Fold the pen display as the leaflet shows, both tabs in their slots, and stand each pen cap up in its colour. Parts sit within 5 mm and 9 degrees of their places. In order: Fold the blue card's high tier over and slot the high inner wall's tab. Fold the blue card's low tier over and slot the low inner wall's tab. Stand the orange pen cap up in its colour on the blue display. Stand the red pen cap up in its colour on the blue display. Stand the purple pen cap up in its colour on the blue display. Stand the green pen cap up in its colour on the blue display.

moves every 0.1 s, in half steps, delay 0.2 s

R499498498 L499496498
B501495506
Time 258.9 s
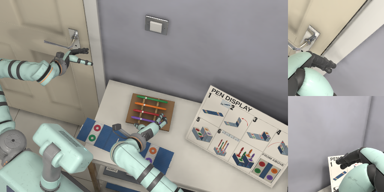C563 R515826395498570571594477525081t513490603i518589604m503590605e545816306 L456830462595526518527459413081t513510603i518411604m503411605e356840447

B503484520
B505470537
B508458550
R511498490 B510452557
B510452558
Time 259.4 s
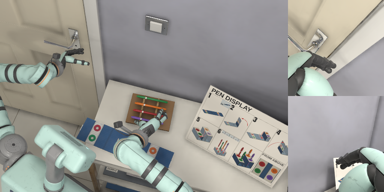C563 R516826399492570571592477533081t513490603i518589604m503590605e552817311 L452830461593526525534459416081t513510603i518411604m503411605e355840440

B508459551
B506470538
B503484520
hold
hold
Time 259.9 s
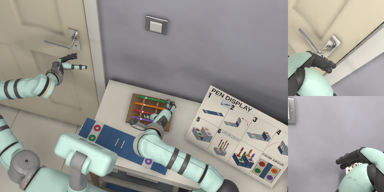C563 R522826407479570568584478549081t513490603i518589604m503590605e573816329 L448829456587527542549459423081t513510603i518411604m503411605e354840417

hold
L503498496
hold
hold
hold
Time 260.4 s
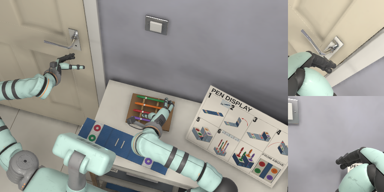C563 R521826407479570568584477549081t513490603i518589604m503590605e573816330 L446830457587526542549459423081t513510603i518411604m503411605e354840416

hold
hold
R500488496e500494500 L500486496e502492499
R499474494e498482496 L499472494e499478494
R498462492502500499500e496468493 L498460492502500499500e497464490
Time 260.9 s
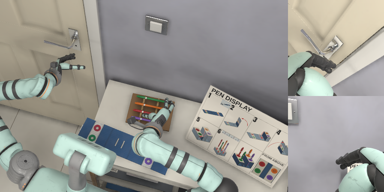C563 R521826407479570568584477549081t513490603i518589604m503590605e573816330 L446830456587526542549459423081t513510603i518411604m503411605e354840416

R498454492e495460491 L498454492e498456488
R497446495e493454490 L497448495e501452488
R498452496e494458492 L499452498e503458492
R502458499e495462491 L500458500e503460492
R502464499e495464491 L500462500e500462491
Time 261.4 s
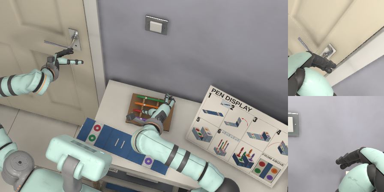C563 R520815406479570569584477549081t513490603i518589604m503590605e572807327 L446818455587525542549459423081t513510603i518411604m503411605e354829412

R499466498502500499500e496466493 L501466497e501466493
R499464498e496466493 L498464496e501466493
R499464498e496466493 L499464498e501466493
R501464497e497466495 L501464497e502466495
R501462497e496462493 L501462497e501462493
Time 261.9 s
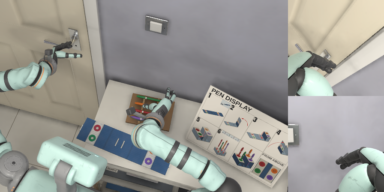C563 R520803406479569569584476549081t513490603i518589604m503590605e570796324 L446807455587526542549459423081t513510603i518411604m503411605e354818410

R499458498e494458492 L500460500e500458491
R499462498e495464494 L499462498e503462492
R502468499e495468496 L499466498e502468495
R503466501e498468496 L500466500e503468496
R500460500498500501500e495460496 L500460500e503460494
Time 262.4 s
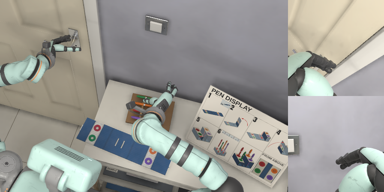C563 R520793406479569569584476549081t513490603i518589604m503590605e569785322 L446797455587526542549459423081t513510603i518411604m503411605e354807407

R499458498e495458494 L502458499e503458494
R501462497e495464496 L499462498e503462494
R502464499e496468497 L500466500e502464495
R501472502e497470499 L501472502e503466496
R501482502e499476498 L503482501498500501500e501474497
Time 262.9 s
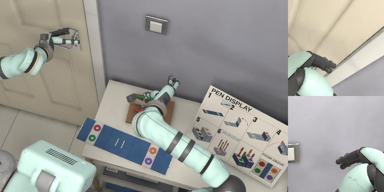C563 R521784406479570568584477549081t513490603i518589604m503590605e567774320 L446788456587526542549459423081t513510603i518411604m503411605e354796405

hold
L499498498
hold
L499494498
hold
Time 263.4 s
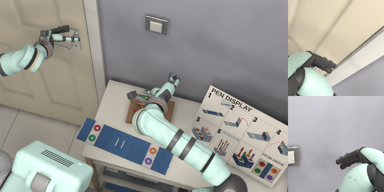C563 R521781407479570568584477549081t513490603i518589604m503590605e567769319 L447785456587527542549459423081t513510603i518411604m503411605e354791404

R500496496
Ri499500500m500494500
Ri497500500m500472495
Ri496500500m501453477
R499496498i496500500m502456463
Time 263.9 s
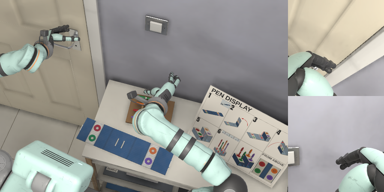C563 R521781407479570568584477549081t513490603i517589604m503586605e567769319 L447785456587527542549459423081t513510603i518411604m503411605e354791404

Rm503475466
hold
Rm500498493
Rm500500495
Rt500502501i500497501 Lt500498501i500502501m500503500
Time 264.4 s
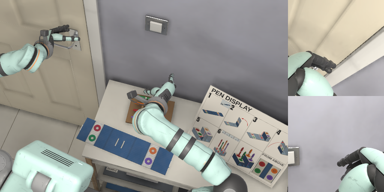C563 R521781407479570568584477549060t513490603i513588604m505537566e567769319 L447785457587527542549459423081t513510603i518411604m503411605e354791404

R500498496t500508501i500492499 L500498496t500495501i500505501m500505500
R500502496t500510498i500488493 L500502496t500496501m500505500
Rt500512494i500488489 Lt500494500i500505500m500505500
Ri500490488 Lt500494500i500505500m500505500
Ri500497494 Li500505500m500505500
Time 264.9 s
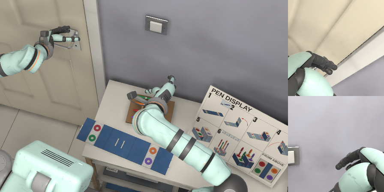C563 R521781407479570568584477549050t512495604i513578604m505537562e567769319 L447785456587526542549459423079t513506604i518416605m503415605e354791404

Rt497498492i500497496 Lt500495500i500505500m500505500
Lt500494500i500505500m500505500
Rt499499488 Lt500494500i500505500m500505500
R500496496t499501493 L500494496t500494500i500505500m500505500
R500494496t500503495 L501492493t500495500i500505500m500505500
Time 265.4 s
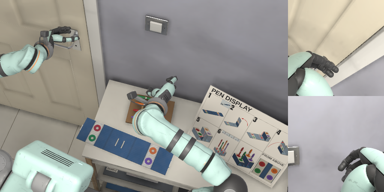C563 R521781407479570568584477549033t513507597i513568591m505537562e567769319 L447785456587527542549459423061t513497604i518424605m504423605e354791404

R500494496t500502499i500499500 Lt500495500i500505500m500505500
Rt500504500i501495499m500500499 Lt500495500i500505500m500505500
Rt500502499i500499500m500499500 Lt500495500i500505500m500505500
Ri500501500 Lt500496500i500505500m500505500
Lt500496500i500505500m500505500
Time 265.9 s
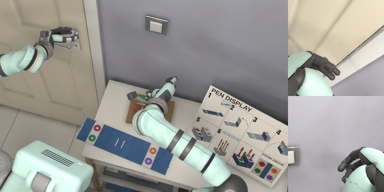C563 R521781407479570568584477549028t513510592i513565591m505537562e567769319 L447785456587526542549459423046t513490604i518432605m504430605e354790404

Lt500496500i500505500m500505500
Lt500496500i500505500m500505500
Lt500496500i500505500m500505500
L501498497t500496500i500505500m500505500
L506504495497504499500t500496500i500505500m500505500
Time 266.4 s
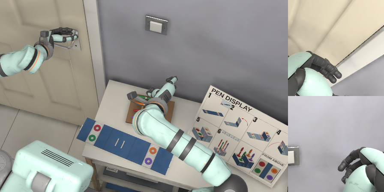C563 R521781407479570568584477549028t513511591i513567591m505536562e567769319 L447785456587527542549459423033t513484604i518439605m504438605e354790404

L513512491492508497500t500496500i500505500m500505500
L523522488485512497500t500496500i500505500m500505500
L533530481478516493500t500496500i500505500m500505500e511508508
L541536474474520489500t500496500i500505500m500505500e509512509
L546540467468524487500t500496500i500505500m500505500e513518511
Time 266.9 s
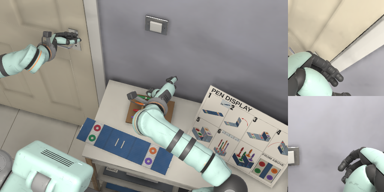C563 R521781407479570568584477549028t513511591i513567591m505536562e567769319 L451789454590528533543451424020t513479604i518447605m504445605e355792405

L551542460462528484500t500496500i500506500m500505500e516526514
L555538453458530479500t500495500i500506500m500505500e519530515
L558532447452530473500t499495500i500506500m500505500e519536515
L558524443447528467500t499495500i500505500m500505500e521538514
L558514443441526461500t500495500m500505500e523542513
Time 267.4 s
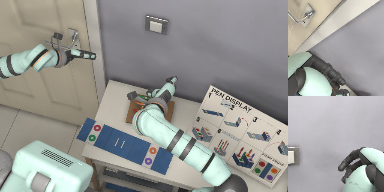C563 R521781407479570568584477549028t513511591i513567591m505536562e567769319 L466801442598518501515422440007t513473605i518454606m504453605e359798408

L554500447437522456500t500495500e524544512
L548488459430518453500t500495500e526550511
L544478477424512450500t500498499i500502499m500501499e528556510
L535474498421502449500t501488496i499508497m500504498e528558506
L527478522415494450500t503479490i498514493m500507496e526562502
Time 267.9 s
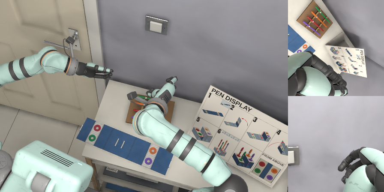C563 R521781407479570568584477549028t513511591i513567591m505536562e567769319 L479801429596478482476404490000t513467605i518458606m504458606e365809411

L520490546410486452500t502488495i499508496m500503498e526564498
L513510568405478457500t501498499i499502499m500499500e527568495
L507534582403474465500t501500500i499501500e528568490
L502566589400472473500e527568486
L501598588397470480500m500501500e527566483
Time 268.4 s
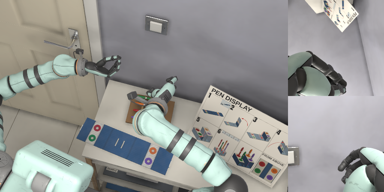C563 R521781407479570568584477549028t513511591i513567591m505536562e567769319 L486797440574439528435446553000t512464604i518458605m503460604e372825412

L500630574395472489500
L502652551394476497500
L502666526395478503500e526560473
L500674500398484508500e526560468
L496674475403488513500e525564462
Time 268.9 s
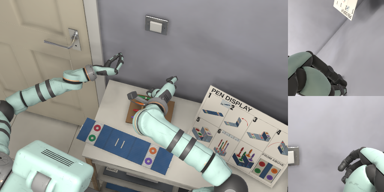C563 R521781407479570568584477549028t513511591i513567591m505536562e567769319 L487834464550499587415519549000t512466604i518458605m503459605e379843407

L489664454409494516500e525566453
L484650434416502517500e523568445
L481632415423510513500e522564439
L481610404431518507500e521560437
L484582400440524498500e521552437
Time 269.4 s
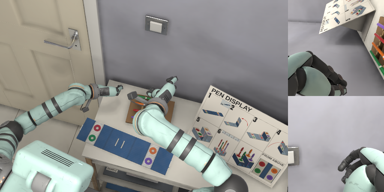C563 R521781407479570568584477549028t513511591i513567591m505536562e567769319 L484883452540573556408536518000t512466604i518458605m503459605e385861394

L485560402450526490500e519544441
L487540410459524486500e517534446
L487524423466522482500e516526453
L487512437474518480500e514520461
L487506450480514483500e510516468
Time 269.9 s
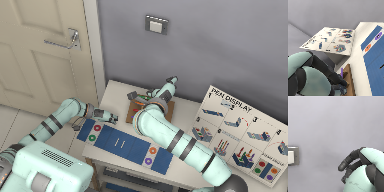C563 R521781407479570568584477549028t513511591i513567591m505536562e567769319 L480903425552585505415550516000t512466604i518458605m503459605e389875376

L490502464486510487500e510510477
L494500476492506489500e508506485
L495498487495504494500e503502494
hold
hold
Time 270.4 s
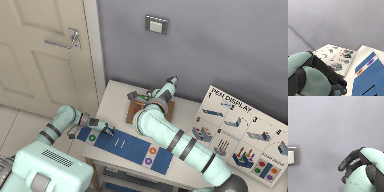C563 R521781407479570568584477549028t513511591i513567591m505536562e567769319 L478905413563577487425564516000t512466604i518458605m503459605e392879367

hold
hold
hold
L498498501
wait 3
R496498497498500501500
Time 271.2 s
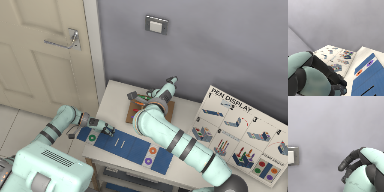C563 R521781407479570568584477549028t513511591i513567591m505536562e567769319 L478905413563577486425564516000t512466604i518458605m503459605e392879367

R492502497496496502500
R484508499494490505500
R475514500491486509500
R466520500488482511500
R458524497485476515500
R448524496484470522500e506518508
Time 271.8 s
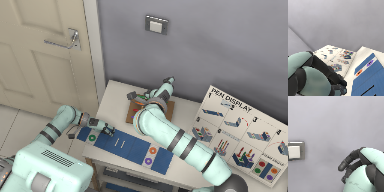C563 R518783407472572563581483556028t513511591i513567591m505536562e568770320 L478905413563577486425564516000t512466604i518458605m503459605e392879367

R439522491484464529500e505520509
R429518485482460534500e506526512
R422508480484458542500e508534516
R420494476486458550500e508538516
R420478472489458560500e507542517
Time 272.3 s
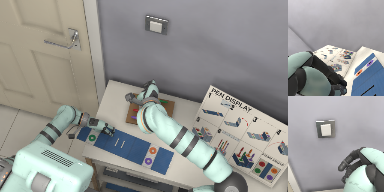C563 R502791404440570538562510578028t513511591i513567591m505536562e569776323 L478905413563577486425564516000t512466604i518458605m503459605e392879367

R423460473490460571500e508546516
R432444474488464581500e508552519
R448434482485472592500e504562525
R470430498480482601500e502572526
R496436518471492608500e501580524
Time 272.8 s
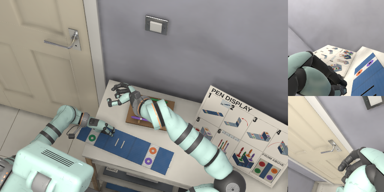C563 R479782397402522502511543590028t513511591i513567591m505536562e571787328 L478905414563577486425564516000t512466604i518458605m503459605e392880367

R525450543459502612500e492588529
R552480570448514613500e489600526
R575522592438526609500
R590572604424534601500e480608513
R593624600415538592500e475606504
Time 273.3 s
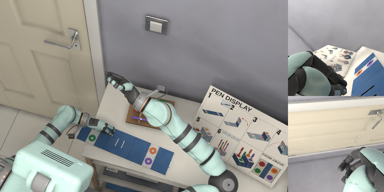C563 R483765406430429509457552574028t513511591i513567591m505536562e570808334 L478905414563577486425564516000t512466604i518458605m503459605e392879367

R587672585407540580500e472604494
R579708560399538571500e470598482
R571730528396534564500e471592470
R567736494395530562500e474584459
R561730461399526562500e479574450
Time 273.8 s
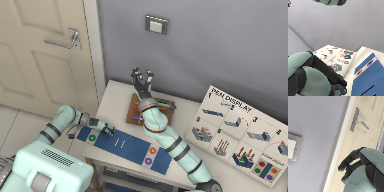C563 R510804433510443581433557548028t513511591i513567591m505536562e564836333 L478905414563577486425564516000t512466604i518458605m503459605e392879367

R557712436407524560500e484562443
R551686417414524561500e485552438
R545660404423524560500e487544437
R535634398432522560500e489534436
R526610398440522558500e490528438
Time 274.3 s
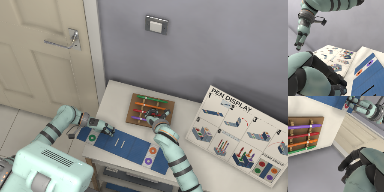C563 R528868421537543583410540520028t513511591i513567591m505536562e558856317 L478905413563577486425564516000t512466604i518458605m503459605e392879367

R520584404450520551500e491522444
R515562413459518546500e491516448
R510546425465516541500e490512455
R505532436471514535500e492508463
R504522448478512527500e493506470
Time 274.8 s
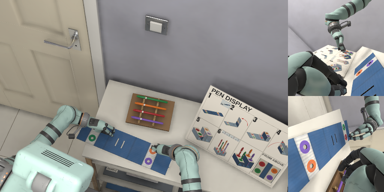C563 R534899393512590541404501527028t513511591i513567591m505536562e555864299 L478905413563577486425564516000t512466604i518458605m503459605e392880367

R502514461485508519500e495504478
R500508475491504514500e497502486
R500502487495502507500e500500496
hold
hold
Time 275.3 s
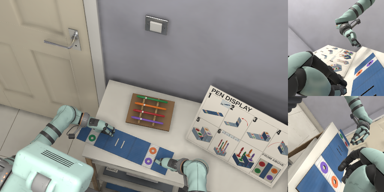C563 R535906379491597524409483537028t513511591i513567591m505536562e553866291 L478905413563577486425564516000t512466604i518458605m503459605e392879367

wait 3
R498496501
hold
hold
R497498499 L499498498
L499514498
L497536499502500499500
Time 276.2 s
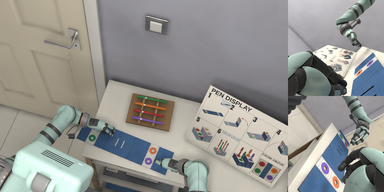C563 R535906379491597522409483537028t513511591i513567591m505536562e554866291 L478905413563577486425564516000t512466604i518458605m503459605e392879367

L497546499
L497546499
L499536498
L499520498
L497514499t501496498i500504498m500501499
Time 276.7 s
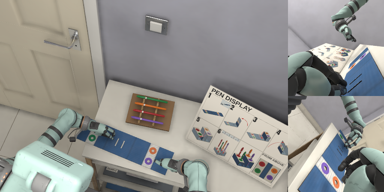C563 R535906379491597522409483537028t513511591i513567591m505536562e553866291 L478914413563576486426565517000t512466604i518458605m503459605e395879367

L499514498t502486493i498513494m501506497
L501512497t504477486i497521489m501510494
Lt503481489i497519490
Lt503486493i498515493m500509496
L500510496499500503500t503491496i499510495m499508497
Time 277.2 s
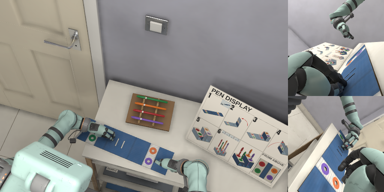C563 R535906379491597522409483537028t513511591i513567591m505536562e553866291 L478917414564576487426565517000t512460601i518459605m504458605e396879368

Lt502496499i499507497m500506499
Lt503500501i501504498m501504499
R499498503
R496520505 L501512497
R494548505 L501512497
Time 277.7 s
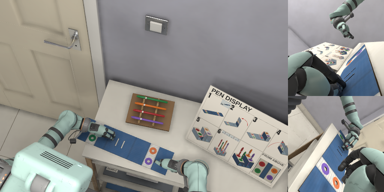C563 R535906379491597523409483537028t513511591i513567591m505536562e553866291 L478917414564576487426565517000t510460602i517459605m503457605e396879368

R494552505
R494542505 L501512497
R493530504
R495522503
R493512504
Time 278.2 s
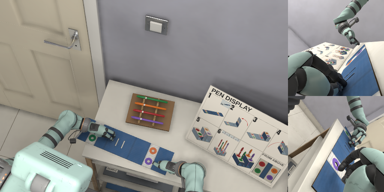C563 R533917380490597523409482537028t513511591i513567591m505536562e549870294 L478917414564576487426565517000t511459602i519459605m503457605e396879368

R491502505
R490500503
R490500503
hold
R493498504
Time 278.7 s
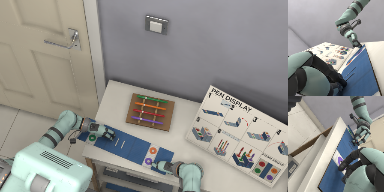C563 R532920381491597522409483537029t513510591i513567591m505536562e547871294 L478917414564576487426565517000t511459602i519459605m503457605e396879368

R493494504500500500500
R495492503t500503499
R495492503500500500500
Rt499504498
hold
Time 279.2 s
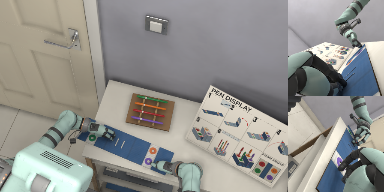C563 R531919381492597522409483537030t514509591i513567591m505536562e547871294 L478917414564576487426565517000t511459602i519459605m503457605e396879368

Rt499505498
R495494503
R493490504499500498500
R491484505
R491480505498500496500t498504498
R489478506500500496500
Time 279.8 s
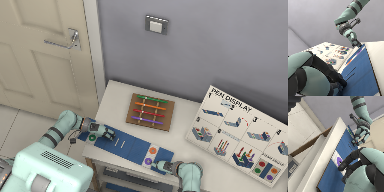C563 R532918381492597522409485538029t514510591i513567591m505536562e548870294 L478917414564576487426565517000t511459602i519459605m503457605e396879368

R486476507500500496500
R483476507497500495500t498505497
R480474508497498495500
R476474510497498495500t498505497 L501514497
R474478511497500495500t497505497e498502514
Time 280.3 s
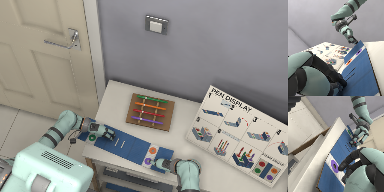C563 R531913381497598520408490538029t514510591i513567591m505536562e550869294 L478917414564576487426565517000t511459602i519459605m503457605e396879368

R475482513497500495500
R477484512497500495500
R479488511498498496500
R484494508499498498500t499501499
R492498506t499500499
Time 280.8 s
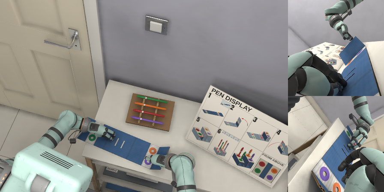C563 R527907383503598518408496538026t513513590i513567591m505536562e552868297 L478917414564576487426565517000t511459602i519459605m503457605e396879368

R503496501t499499499
R515490494499500503500t499498500
R532480483504500500500t501497501
R542472473511500494500
R549470468513500491500
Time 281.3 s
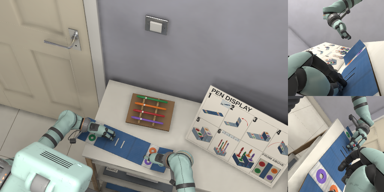C563 R526905383504598517407497538025t511514589i513567591m505536562e553867298 L478917414564576487426565517000t511459602i519458605m503457605e396879368

R549474468512500489500t501499500e510486450
R532482479
R510492493502500499500
Rt500499500
hold
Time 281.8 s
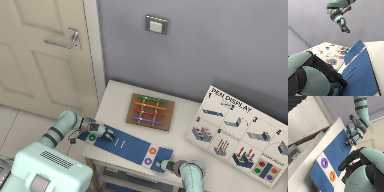C563 R538899375511596527407500538027t513512590i513567591m505536562e556863286 L478917414564576487426565517000t511459602i519458605m503457605e396879368

R501498502
hold
hold
R504500503
hold
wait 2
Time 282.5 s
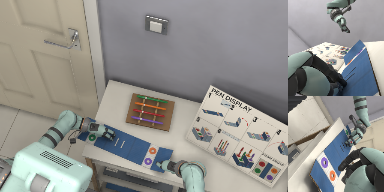C563 R538899375511596527407500538028t513511590i513567591m505536562e556863286 L478917414564576487426565517000t511459602i519458605m503457605e396879368

Ri500501501
Rt501498505i500504507m499501507
Rt501491511i501512512m499507523
Rt501484513i503518512m498529539
Rt500482508i504515506m499548534
Ri502506501m499547519
Rt499495500i502502500
